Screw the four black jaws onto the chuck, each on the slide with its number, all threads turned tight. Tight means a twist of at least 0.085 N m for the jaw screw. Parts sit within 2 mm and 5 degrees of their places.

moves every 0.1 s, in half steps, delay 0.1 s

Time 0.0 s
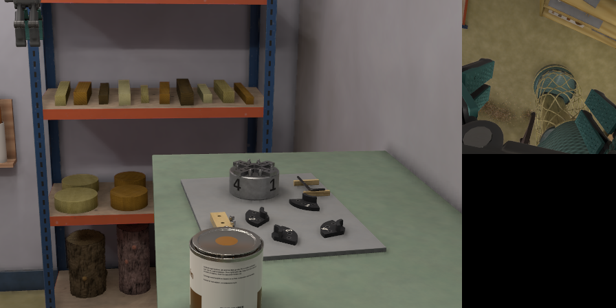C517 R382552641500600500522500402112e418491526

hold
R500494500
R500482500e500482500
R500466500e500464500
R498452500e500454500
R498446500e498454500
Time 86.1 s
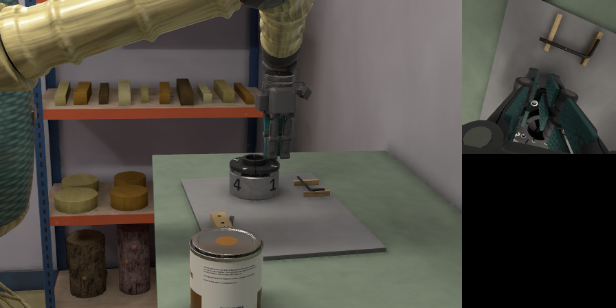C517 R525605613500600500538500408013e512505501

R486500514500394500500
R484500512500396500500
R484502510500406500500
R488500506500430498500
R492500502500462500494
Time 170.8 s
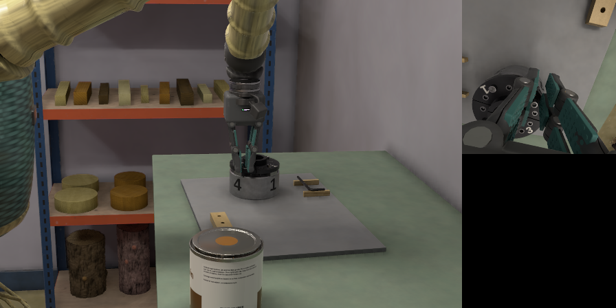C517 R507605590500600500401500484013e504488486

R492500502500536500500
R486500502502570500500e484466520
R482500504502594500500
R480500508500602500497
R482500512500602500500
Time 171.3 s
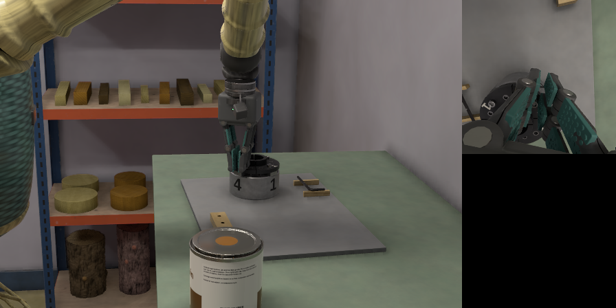C517 R504605590500600500407500536009e502482489

R484500516500604500500
R488500518500606500500
R492500520502604500500
R494500520502600498500
R498500518502584498500e466460554
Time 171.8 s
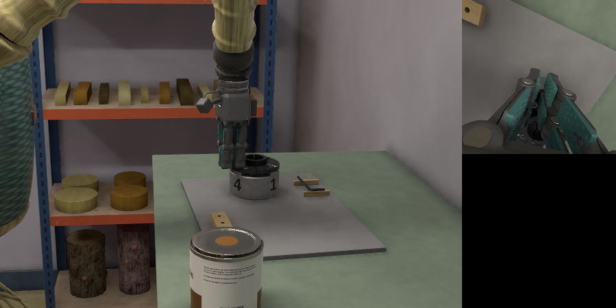C517 R500606594500600499476501597009e495470502

R500500514500558500500e474472540
R500498506500520500504
R500498498502480500500
R502500490502442500500
R502500482500410500500
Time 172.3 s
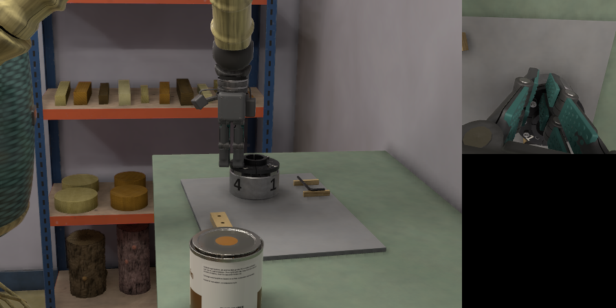C517 R500605596500600499498501600013e490465509

R506500480498394500500
R510500480500390500500
R512500484500392500500
R516500488500396500500e524542460
R518500492498398500500e522540466
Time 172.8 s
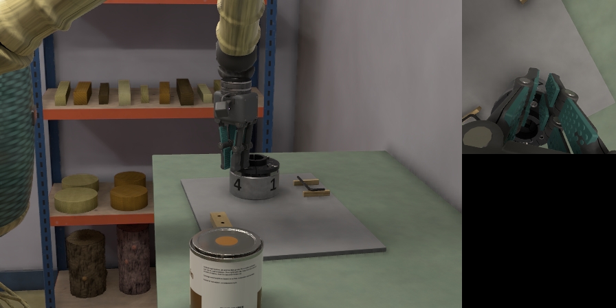C517 R503605591500600500416501555013e499478493

R516500496498402500500e522544468
R516502498500412502500e518538474
R512500500500436502500e512526484
R506500502500460500500
R502500502500482498500
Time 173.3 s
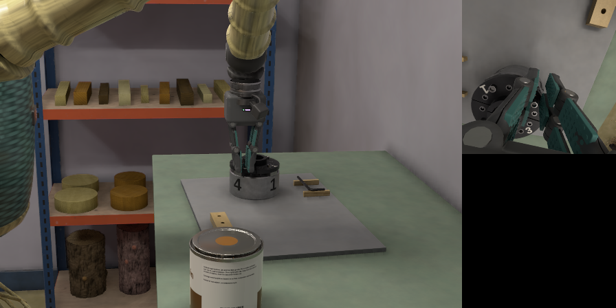C517 R507605590500600500402500483013e504488486

hold
R500498500500500500500
hold
hold
R496500500500522500494
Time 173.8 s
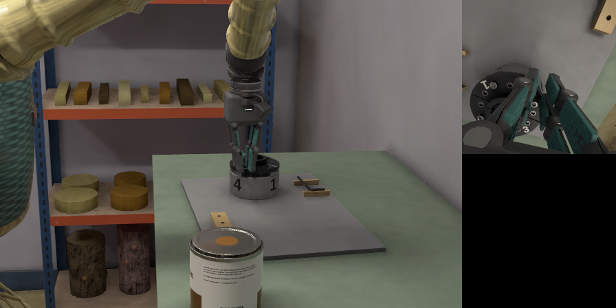C517 R507605590500600500403500478013e505488485

R490500500500546500500
R484500502500570500500
R482500504500590500500
R480500508500600500500
R482500512500602500497
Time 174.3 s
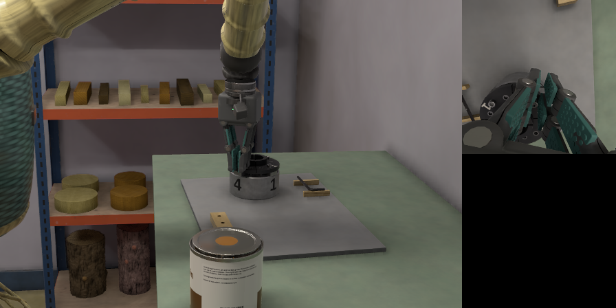C517 R504606590500600499407500536009e502483489

R484500516502604500500
R488500520502606500500
R492500522500604500500e468452556
R496500522500600500500e464454560
R498498518502582500500e468462548
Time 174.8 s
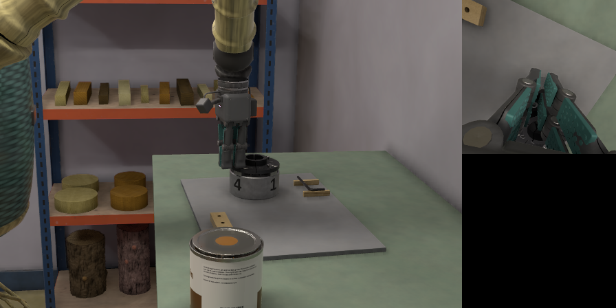C517 R500606594500600499477501597009e495471502

R502498514502556500500e478476534
R502500506500520498504e492490514
R500500500500482498500
R500500490502442500500
R504498482502410502500
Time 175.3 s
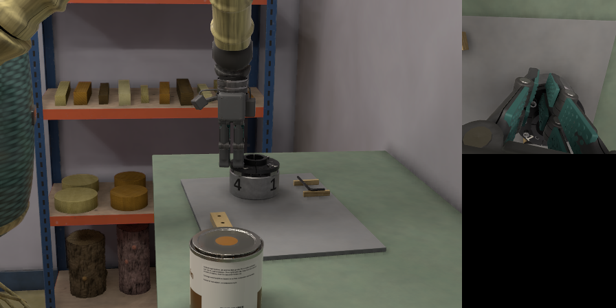C517 R500606596500600499498501600013e491466509

R506500480500394500500e536546438
R510502480500390500500e532546446
R512500486498392500500
R514498490498396500500
R518500490500398500500
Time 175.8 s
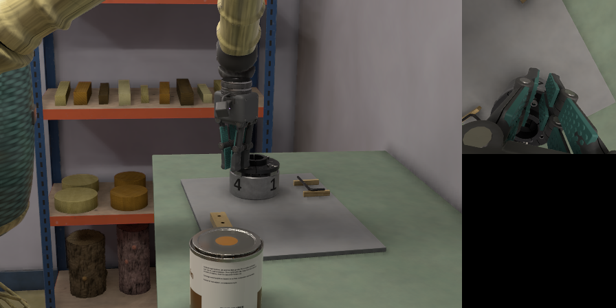C517 R503605591500600499417501555013e499478494

R520502494500400502500
R516502498500410500500
R510500500500436500500
R504498502500468500494
R498498500500508500500
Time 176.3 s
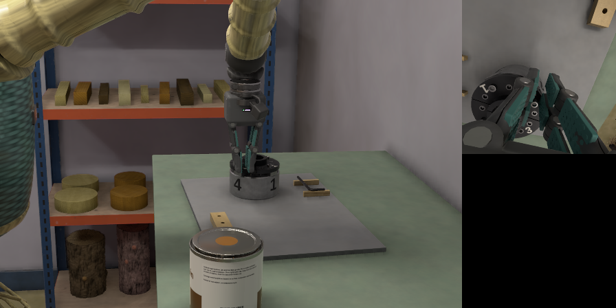C517 R507605590500600500402500483013e505488485

R492500500500544500500
R486500502500574500500
R482500504500594500500
R482500508500602500500
R482500512500604500500
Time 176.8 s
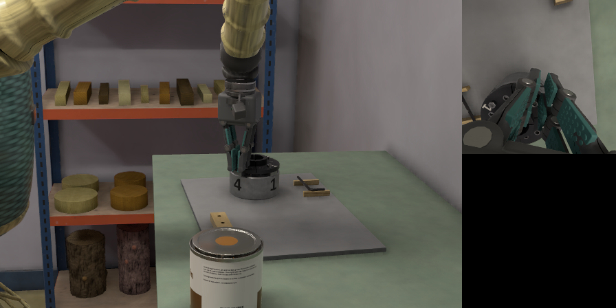C517 R504605590500600500408500539009e502483489

R486500516500604500500e470450552
R488500518500606500500
R492500520500604500500
R496500520500598500500
R498500516500578498500
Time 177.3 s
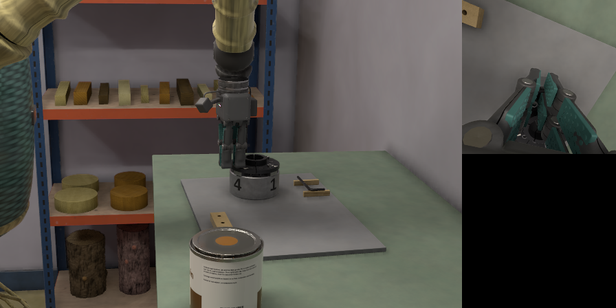C517 R500605594500600499480501598009e495471502

R500500512500552498504
R500500504502512500500
R500500496502472500500
R502500486500436500500
R504500480500406500500
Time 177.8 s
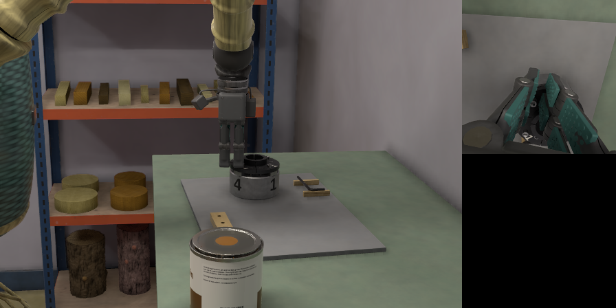C517 R500605596500600500495500600013e492467507

R506500480500392500500
R510500482500392500500e530546448
R514500486498394500500
R516500490498396500500
R518500492500398500500
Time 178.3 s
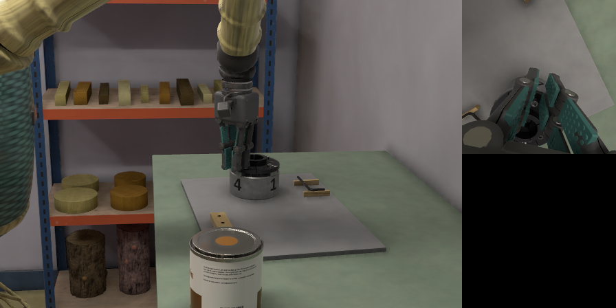C517 R503605591500600499414500552013e500479492

R518500494500402500500
R514500498500416500500
R510500502500440500500
R504500502500474500494
R496500502500514500500
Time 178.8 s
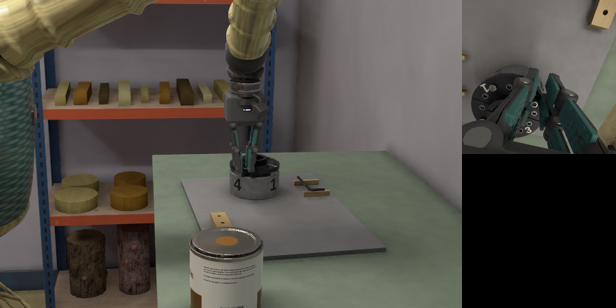C517 R507605590500600500402500482013e505489485

R490500500500550500500
R484500502500580500500
R482500506500598500500
R482500510500604500497
R484500512500604500500
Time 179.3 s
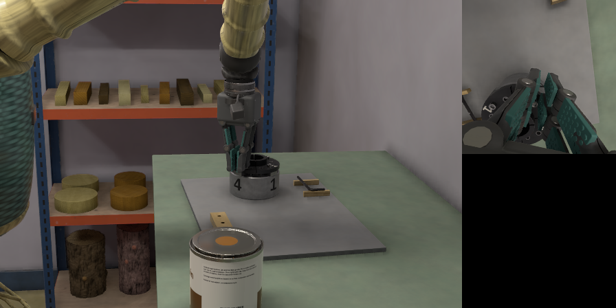C517 R503606590500600500410500543009e502483489

R486500516500604500500e470450550
R490500520500606500500e466448556
R492500520500602500500
R496500520500596500500
R500500516502572498500
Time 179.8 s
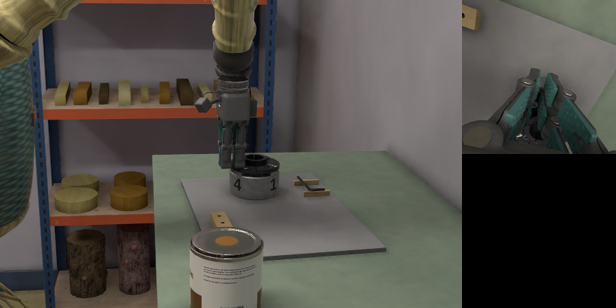C517 R500606595500600499483501599009e495471502

R500500510502544498504
R502500502500504500500
R502498494500466500500
R502498486500430500500
R502500480500402500500
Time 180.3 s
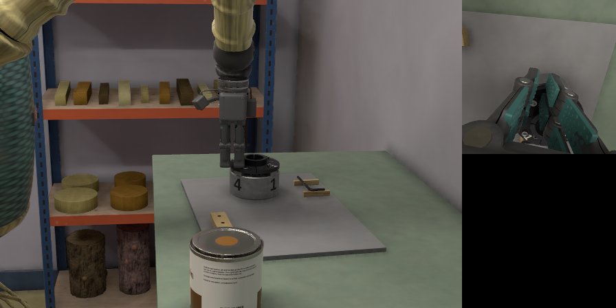C517 R501605595500600499492501600013e492468506

R506500480500392500500
R510502484500392500500e530546448
R514500488500394500500e526544456
R516500490498396500500e524544460
R518500492498398500500e522544466
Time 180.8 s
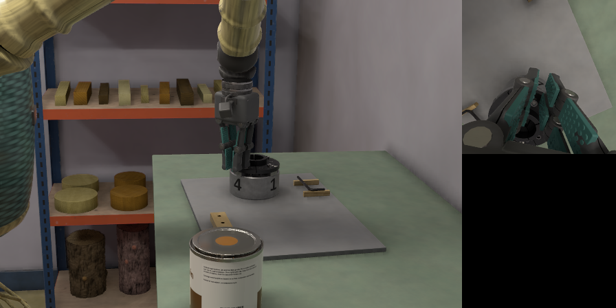C517 R503605591500600500413500548013e501480492

R518500496500402500500e518538472
R514500498500420500500e514532480
R508500502500446500500
R506500502500470500500
hold
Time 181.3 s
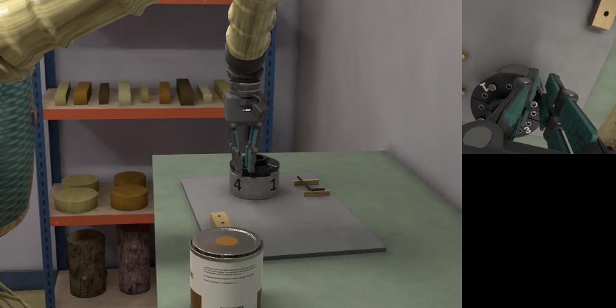C517 R507605590500600500402500480013e505489485

hold
R498500500500504500494
R494500500500522500500
R490500500500544500500
R486500502500570500500
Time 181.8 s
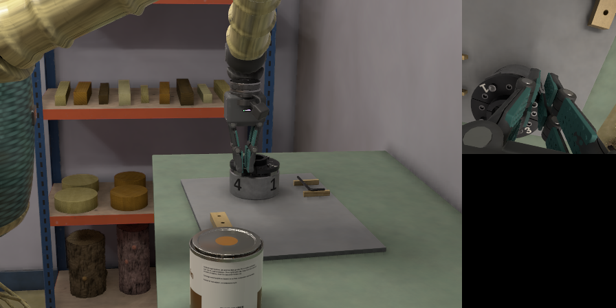C517 R506606590500600500401500488009e505489485

R482500504500590500500
R482500508500600500497
R482500510500602500500
R484500514500604500500
R488498518500606500500e472452550
